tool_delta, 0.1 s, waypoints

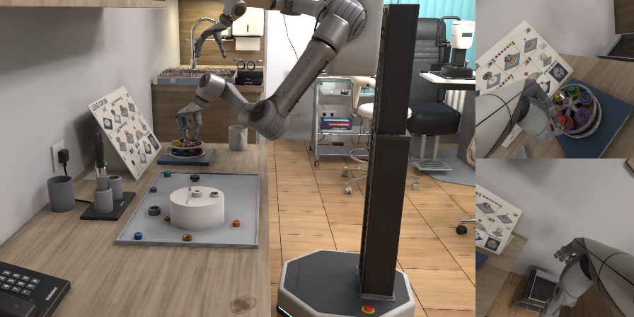R -117 196 2151, 0 100 0, -96 0 27, 104, tips 9 -10 133, 25 112 135, 7 113 135, -11 113 131. L -179 472 1786, 4 100 -1, 93 -4 -37, 7, tips 16 -33 134, 17 -65 136, 7 -48 68, -12 -46 60. Base. Camera 574, 0 30 95, 100 -1 0

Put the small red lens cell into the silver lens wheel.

R500500500500500499500 L502500502500500500493t501488497i501510497m500500500r500500500 B500500500
